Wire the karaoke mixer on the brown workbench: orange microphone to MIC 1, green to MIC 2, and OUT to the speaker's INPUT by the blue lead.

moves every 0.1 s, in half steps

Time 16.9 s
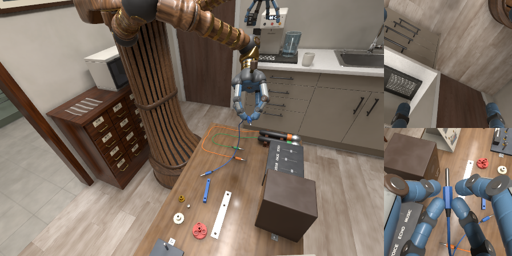C539 R544597378491565425436553555021t500473679i527500679m507513676r487494676e463505403 L614558592500600500437500422196t500610679i610500679m500390679r390500679e555503509

R452422483496472501500e400482462
R444420490497474499500e388502456
R435420495497476499500e385506461
R432420498496478499500e390496474
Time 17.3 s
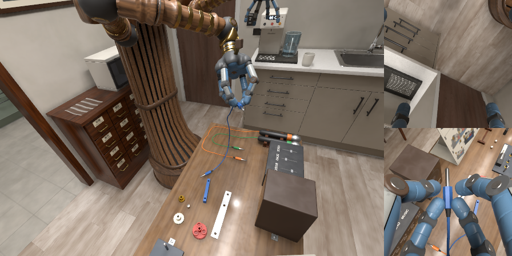C539 R532579376506564423426555539021t500473679i527500679m507513676r487494676e438502394 L614557592500600500437500422196t500610679i610500679m500390679r390500679e555503509

R431422502496480499500e392496482
R430420507496480501500e391498489
R431422509496480501500e389508491
R432422513497478499500e387510498
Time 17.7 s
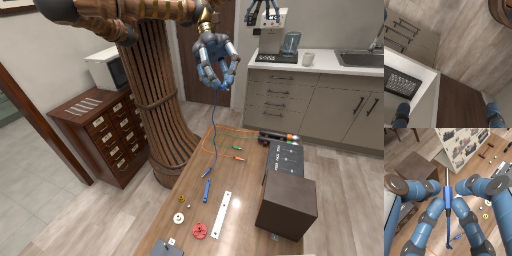C539 R517561377520562424421556525021t500473679i527500679m507513676r487494676e412500391 L614557592500600500437500422196t500610679i610500679m500390679r390500679e555504509

R431424515497478499500e387498509
R431426521498478501500e394512511
R437430526500478500500e401532508
R447440524502482499500e415524512
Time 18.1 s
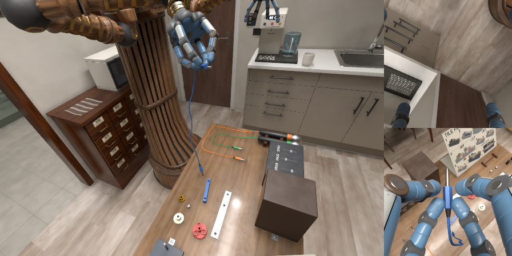C539 R503546381533561428418556510021t500473679i527500679m507513676r487494676e386503393 L614557592500600500437500422196t500610679i610500679m500390679r390500679e555503509

R460450518500486500500e440508516
R493462504501492502500e481498506
R526470491e521492495
R552474480500498500500e545490489
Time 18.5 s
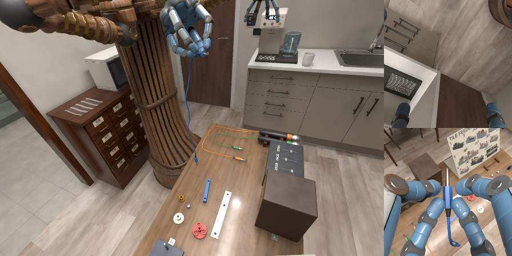C539 R502538382536561430417556505021t500473679i527500679m507513676r487494676e379502395 L614557592500600500437500422196t500610679i610500679m500390679r390500679e555504509

R566474475500496500500e555490488
R567472473500496500500
R565472474
R563482474499496498500
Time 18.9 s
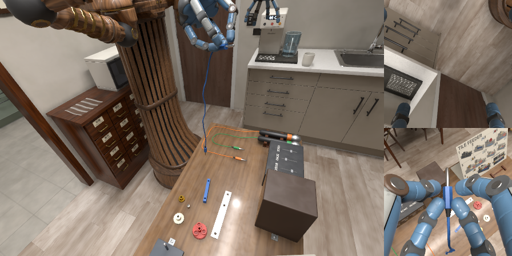C539 R517533375538562431417555504021t500473679i527500679m507513676r487494676e391500393 L614558592500600500437500422196t500610679i610500679m500390679r390500679e555504508

R565492474
R564498472499496498500
R566498471499496498500
R566498471499496498500
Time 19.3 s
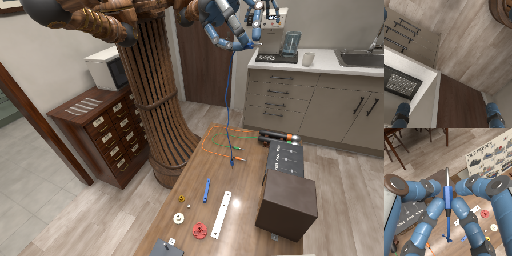C539 R534532367540562432417555501021t500473679i527500679m507513676r487494676e403501391 L614557592500600500437500422196t500610679i610500679m500390679r390500679e555503508

R567498473497494499500e557508493
R565498474e558504497
R563498474499496498500
R552498480
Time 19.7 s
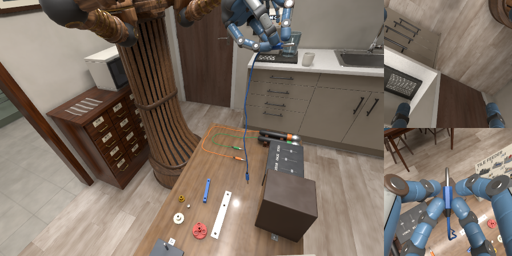C539 R549532361542562434417555499021t500473679i527500679m507513676r487494676e415502390 L614558592500600500437500422196t500610679i610500679m500390679r390500679e555503508

R537498485499498498500
R519498494
hold
hold
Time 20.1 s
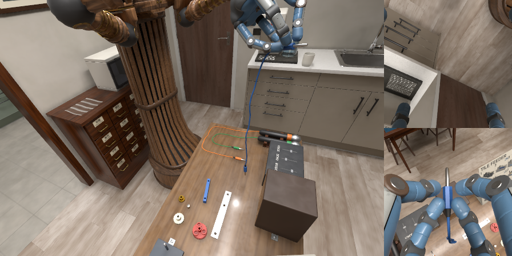C539 R553533359543561434417556498021t500473679i527500679m507513676r487494676e420503390 L614557592500600500437500422196t500610679i610500679m500390679r390500679e555503508

hold
R499498503500498500500
hold
hold
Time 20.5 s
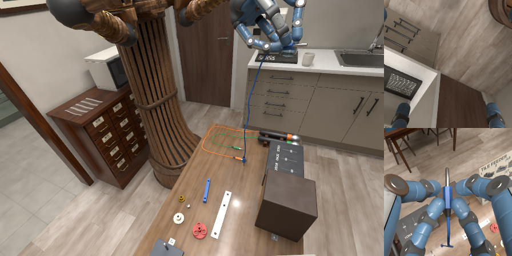C539 R553533359543561434417556497021t500473679i527500679m507513676r487494676e420503390 L614557592500600500437500422196t500610679i610500679m500390679r390500679e555503509

hold
hold
hold
hold
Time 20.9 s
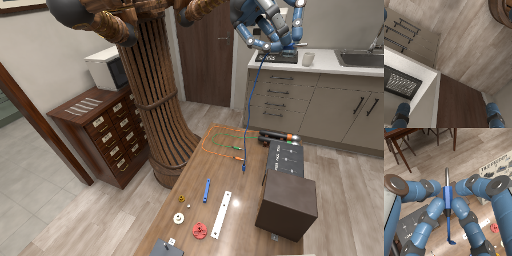C539 R553533359543561434417556497021t500473679i527500679m507513676r487494676e420503390 L614557592500600500437500422196t500610679i610500679m500390679r390500679e555503509

hold
hold
hold
hold
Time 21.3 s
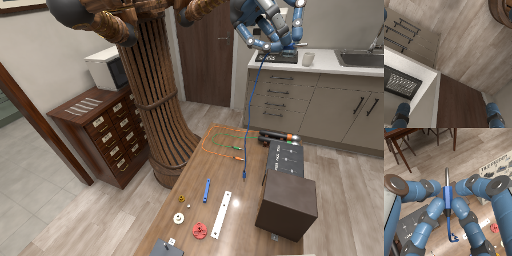C539 R553533359543561434417556497021t500473679i527500679m507513676r487494676e420503390 L614557592500600500437500422196t500610679i610500679m500390679r390500679e555503509

hold
hold
hold
hold
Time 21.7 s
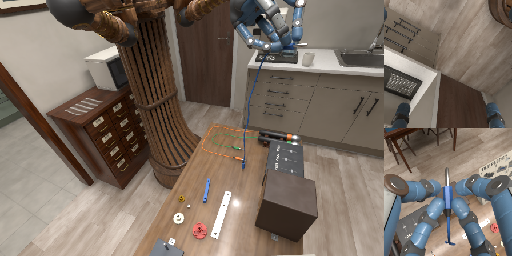C539 R553533359543561434417556497021t500473679i527500679m507513676r487494676e420503390 L614557592500600500437500422196t500610679i610500679m500390679r390500679e555503509

hold
hold
hold
hold
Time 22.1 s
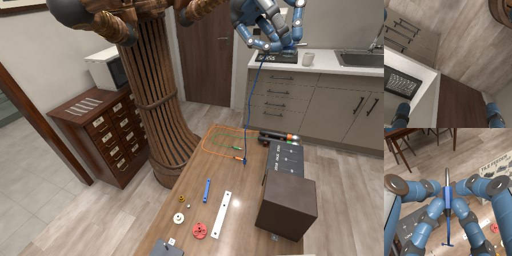C539 R553533359543561434417556497021t500473679i527500679m507513676r487494676e420503390 L614557592500600500437500422196t500610679i610500679m500390679r390500679e555503509

hold
hold
hold
hold
